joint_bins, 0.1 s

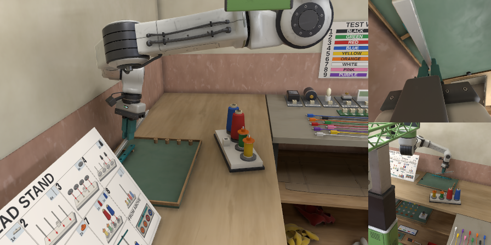R joints -13 85 110 78 -78 -74 37, 833 -202 109, 14 15 -98, -95 28 -10, 11. Torso joints 559. Base. Camera 426 712 548, 20 -90 -38, -98 -20 -4

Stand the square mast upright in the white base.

122 126 124 137 123 130 137 0 128 128 128 128
